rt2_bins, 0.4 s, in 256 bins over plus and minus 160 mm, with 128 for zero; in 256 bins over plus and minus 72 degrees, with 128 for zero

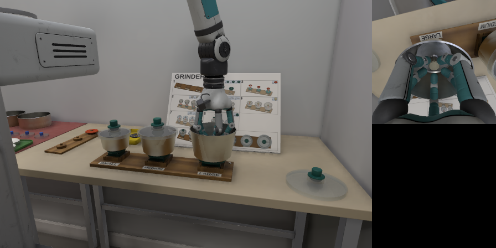R 445 -282 110, 0 0 -100, 91 42 0, 33, tips 0 -25 146, 23 -8 146, 14 20 147, -14 20 147, -23 -7 146. Base. Camera -237 -368 346, 93 23 -27, 24 -97 -1

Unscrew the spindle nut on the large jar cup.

0 128 128 128 128 128 48 200 128 128 128 128 128 128 128 128 128 128 128 128 128 128 128 128 128 128
